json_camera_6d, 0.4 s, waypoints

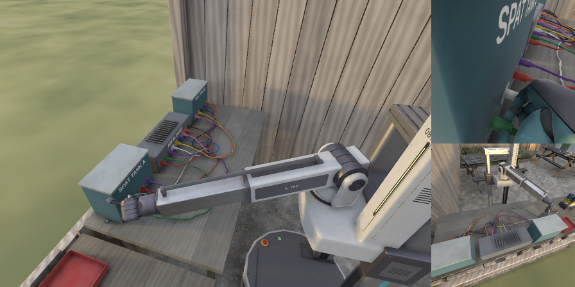R -374 298 1004, -48 66 58, 28 -51 81, 0, tips 16 37 103, 19 60 103, 7 32 70, -8 29 64, -17 31 56. Base. Camera 902, 2 -78 -62
{"arm": {"position": [-0.374, 0.298, 1.004], "rotation": [-0.828, -0.558, -0.059, 0.284, -0.507, 0.813], "gripper": 0.000, "thumb": [0.016, 0.037, 0.103], "index": [0.019, 0.060, 0.103], "middle": [0.007, 0.032, 0.070], "ring": [-0.008, 0.029, 0.064], "little": [-0.017, 0.031, 0.056]}, "base": [0.000, 0.000, 0.000]}

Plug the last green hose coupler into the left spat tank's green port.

{"arm": {"position": [-0.383, 0.298, 1.005], "rotation": [-0.829, -0.555, -0.066, 0.275, -0.509, 0.816], "gripper": 0.000, "thumb": [0.020, 0.057, 0.089], "index": [0.024, 0.038, 0.086], "middle": [0.007, 0.032, 0.070], "ring": [-0.008, 0.029, 0.063], "little": [-0.017, 0.031, 0.057]}, "base": [0.000, 0.000, 0.000]}
